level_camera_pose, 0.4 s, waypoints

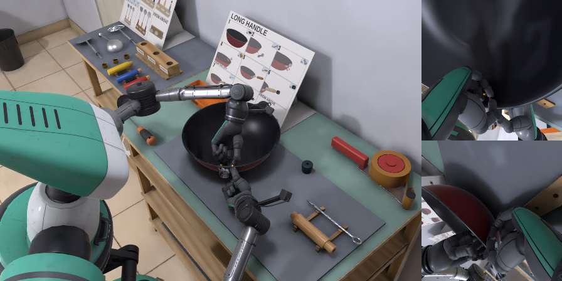R -9 868 806, -38 -28 88, 11 93 34, 0, tips 19 36 107, 21 54 108, 6 45 63, -10 43 56, -22 42 51. L -9 866 806, -3 38 -92, 47 -81 -35, 0, tips 18 -35 106, 19 -55 107, 6 -44 69, -10 -40 61, -21 -40 55. Base. Camera 952, -5 68 73, 100 8 0
R498717451462472588511593534000t500500500i500500500m500500500r500500500l500500500 L498717451497538408547419465000t500500500i500500500m500500500r500500500l500500500 B500500500

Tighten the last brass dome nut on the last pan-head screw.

R497717452461472588511593534000t501508496i500492496m500500501 L498717452497537407469411465000t500496499i500505498m500500495r499499497l500499497
